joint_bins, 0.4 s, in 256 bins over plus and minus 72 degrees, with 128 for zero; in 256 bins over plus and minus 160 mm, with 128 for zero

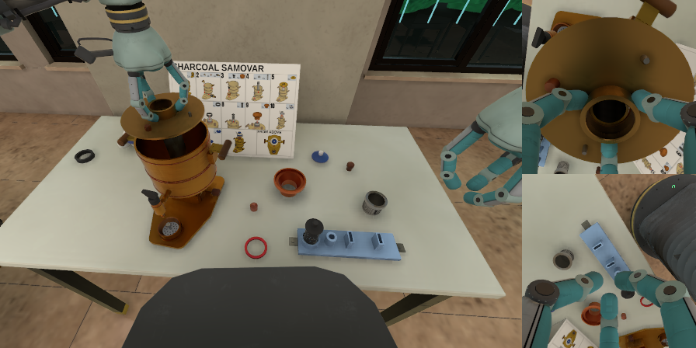R joints 126 67 -92 130 -107 131 87, 314 -308 308, 0 0 -100, -37 93 0, 15, tips 0 -16 146, 13 7 146, -13 8 146. L joints 112 33 -95 81 -116 124 51, 547 201 301, 0 0 -100, 70 71 0, 49, tips 0 33 146, 27 -16 146, -29 -16 146. Torso joints 257. Base. Camera 105 -2 571, 67 -1 -74, -2 -100 0

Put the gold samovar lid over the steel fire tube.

128 128 128 128 128 128 128 26 128 128 128 128 128 128 128 128 128 127 128 128 128 128 128 128 61 128 128 128 128 128 128 128 128 128 128 128 128 128
